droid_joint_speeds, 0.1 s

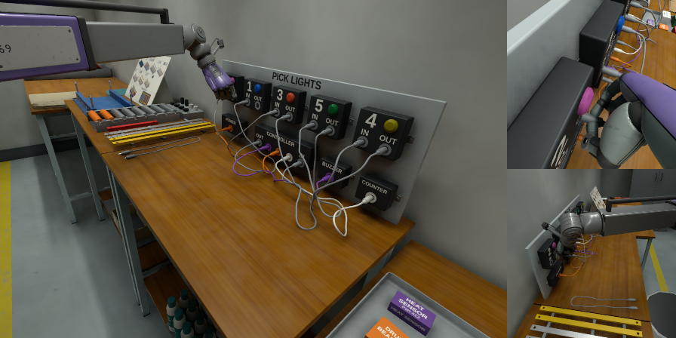R joints -25 92 288 -32 -85 130, 843 257 176, 45 20 -87, -3 -97 -24, 0, tips 15 38 104, 19 58 102, 7 32 70, -8 28 64, -17 31 56. Torso joints 693. Base. Camera 257 -513 390, 61 64 -46, 74 -67 6

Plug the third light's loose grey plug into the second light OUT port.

[-0.01, 0.01, -0.026, 0.00, -0.01, 0.01, 1.00, 0.000, 0.000, 0.000, 0.000, 0.000, 0.000, 0.000, 0.000, 0.000, 0.000, 0.000, 0.000, 0.000, 0.000, 0.000, 0.000, 0.000, 0.000, 0.00]
